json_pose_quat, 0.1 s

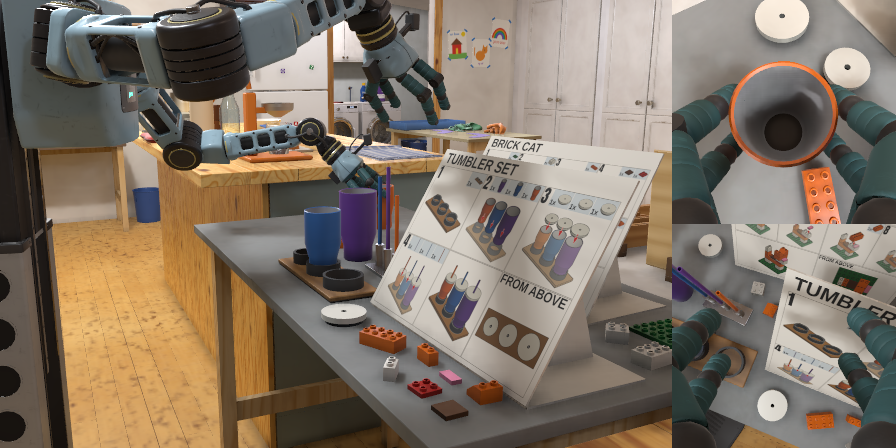R 585 -172 338, 49 35 -80, 58 -82 0, 84, tips 19 -50 131, 19 51 131, -19 50 131, -19 -50 131. L 639 281 115, 69 -23 -69, -33 -95 -1, 50, tips 19 33 131, 19 -34 131, -19 -34 131, -19 33 131. Base. Camera 272 -1247 386, 16 96 -21, 99 -17 -1
{"right": {"position": [0.585, -0.172, 0.338], "rotation": [0.097, -0.904, -0.287, -0.300], "gripper": 0.084, "thumb": [0.019, -0.050, 0.131], "index": [0.019, 0.051, 0.131], "middle": [-0.019, 0.050, 0.131], "ring": [-0.019, -0.050, 0.131]}, "left": {"position": [0.639, 0.281, 0.115], "rotation": [0.063, 0.905, -0.153, 0.392], "gripper": 0.050, "thumb": [0.019, 0.033, 0.131], "index": [0.019, -0.034, 0.131], "middle": [-0.019, -0.034, 0.131], "ring": [-0.019, 0.033, 0.131]}, "base": [0.000, 0.000, 0.000]}

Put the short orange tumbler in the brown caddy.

{"right": {"position": [0.584, -0.172, 0.338], "rotation": [0.097, -0.905, -0.287, -0.301], "gripper": 0.085, "middle": [-0.019, 0.051, 0.131], "ring": [-0.019, -0.051, 0.131]}, "left": {"position": [0.591, 0.275, 0.127], "rotation": [0.102, 0.887, -0.241, 0.382], "gripper": 0.035, "thumb": [0.019, 0.022, 0.129], "index": [0.019, -0.018, 0.128], "middle": [-0.019, -0.018, 0.128], "ring": [-0.019, 0.018, 0.128]}}
